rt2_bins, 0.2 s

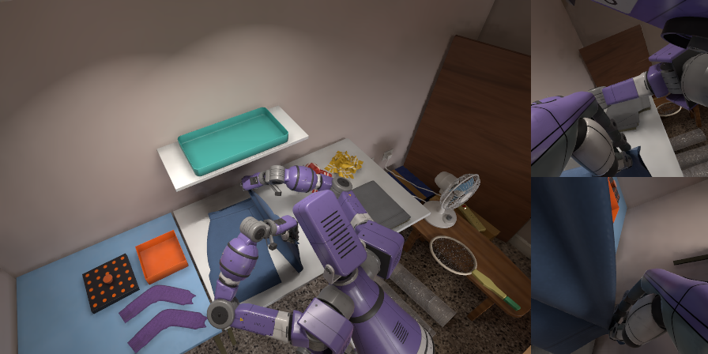R 731 -186 134, 52 -31 -79, 59 81 7, 0, tips 15 39 125, 22 55 126, 3 52 127, -12 47 122. L 346 -30 253, -27 -22 -94, 11 96 -25, 0, tips 16 -32 124, 21 -47 124, 3 -45 125, -12 -47 122. Base. Camera -14 535 1329, 44 -51 -74, -78 -63 -3

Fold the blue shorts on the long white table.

0 128 128 128 128 128 128 255 128 128 128 128 128 128 128 128 128 128 128 128 128 128 128 128 128 128 255 128 128 128 128 128 128 128 128 128 128 128 128 138 152 128
